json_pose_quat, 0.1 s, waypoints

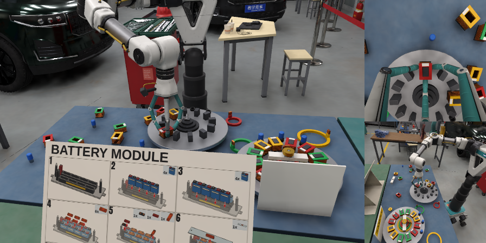R 597 -113 48, 1 -3 -100, -100 -9 -1, 41, tips 0 -27 199, 24 14 199, -22 13 199. Base. Camera 1459 -25 573, -87 -3 -49, -1 100 -4
{"arm": {"position": [0.597, -0.113, 0.048], "rotation": [0.009, 0.739, -0.674, 0.015], "gripper": 0.041, "thumb": [0.000, -0.027, 0.199], "index": [0.024, 0.014, 0.199], "middle": [-0.022, 0.013, 0.199]}, "base": [0.000, 0.000, 0.000]}

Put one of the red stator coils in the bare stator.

{"arm": {"position": [0.596, -0.113, 0.049], "rotation": [0.006, 0.738, -0.674, 0.012], "gripper": 0.046, "thumb": [0.000, -0.029, 0.199], "index": [0.026, 0.014, 0.199], "middle": [-0.025, 0.015, 0.199]}}
